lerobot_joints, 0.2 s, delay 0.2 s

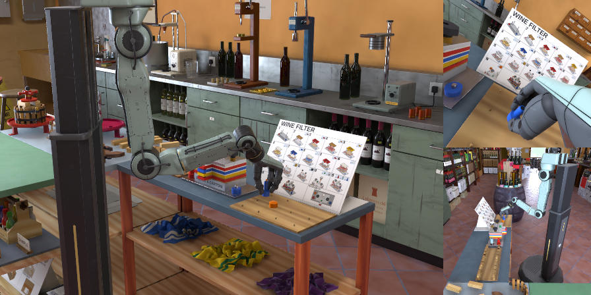R joints -6 -2 111 23 -76 -28, 517 149 70, -2 9 -100, 80 59 4, 19, tips 20 37 148, 30 75 150, 8 75 150, -13 52 67. Torso joints 699. Base. Camera 353 -1784 763, 0 96 -27, 100 0 -1
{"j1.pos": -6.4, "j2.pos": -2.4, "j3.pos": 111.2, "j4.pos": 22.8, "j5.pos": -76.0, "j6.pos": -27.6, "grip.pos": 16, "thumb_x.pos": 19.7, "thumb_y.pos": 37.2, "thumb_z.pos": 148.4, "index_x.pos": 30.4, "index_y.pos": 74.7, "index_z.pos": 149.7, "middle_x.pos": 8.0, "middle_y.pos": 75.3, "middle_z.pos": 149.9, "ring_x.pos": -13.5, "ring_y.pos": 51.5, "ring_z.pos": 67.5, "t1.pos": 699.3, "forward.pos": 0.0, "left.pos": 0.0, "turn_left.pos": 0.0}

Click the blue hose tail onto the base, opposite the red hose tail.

{"j1.pos": -23.9, "j2.pos": -8.3, "j3.pos": 118.5, "j4.pos": 11.2, "j5.pos": -71.5, "j6.pos": -8.5, "grip.pos": 4, "thumb_x.pos": 21.7, "thumb_y.pos": 58.6, "thumb_z.pos": 141.8, "index_x.pos": 28.9, "index_y.pos": 64.5, "index_z.pos": 146.8, "middle_x.pos": 7.8, "middle_y.pos": 65.2, "middle_z.pos": 145.7, "ring_x.pos": -13.4, "ring_y.pos": 50.8, "ring_z.pos": 68.0, "t1.pos": 699.3, "forward.pos": 0.0, "left.pos": 0.0, "turn_left.pos": 0.0}
